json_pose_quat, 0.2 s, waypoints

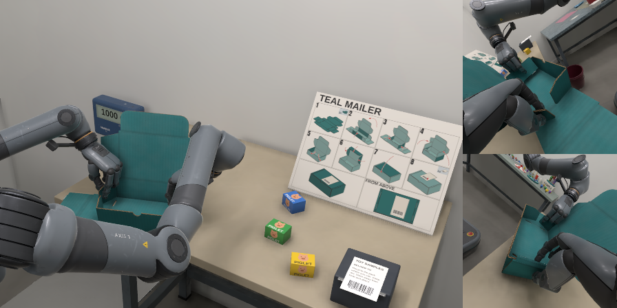R 625 -149 50, -1 4 -100, -6 100 4, 7, tips 15 32 122, 25 66 124, 6 45 64, -14 43 57. L 577 72 38, -5 -5 -100, -16 99 -4, 0, tips 14 -38 122, 24 -48 124, 6 -45 63, -14 -43 56. Base. Camera -275 -765 801, 78 41 -48, 49 -87 5
{"right": {"position": [0.625, -0.149, 0.050], "rotation": [0.004, 0.030, -0.999, -0.020], "gripper": 0.007, "thumb": [0.015, 0.032, 0.122], "index": [0.025, 0.066, 0.124], "middle": [0.006, 0.045, 0.064], "ring": [-0.014, 0.043, 0.057]}, "left": {"position": [0.577, 0.072, 0.038], "rotation": [0.029, 0.079, -0.996, 0.025], "gripper": 0.000, "thumb": [0.014, -0.038, 0.122], "index": [0.024, -0.048, 0.124], "middle": [0.006, -0.045, 0.063], "ring": [-0.014, -0.043, 0.056]}, "base": [0.000, 0.000, 0.000]}

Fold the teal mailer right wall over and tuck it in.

{"right": {"position": [0.626, -0.147, 0.045], "rotation": [0.005, 0.030, -0.999, -0.024], "gripper": 0.000, "thumb": [0.018, 0.050, 0.116], "index": [0.024, 0.049, 0.118], "middle": [0.006, 0.045, 0.065], "ring": [-0.013, 0.043, 0.057]}, "left": {"position": [0.576, 0.073, 0.029], "rotation": [0.041, 0.077, -0.996, 0.024], "thumb": [0.023, -0.073, 0.104], "index": [0.021, -0.014, 0.100], "ring": [-0.013, -0.043, 0.056]}}
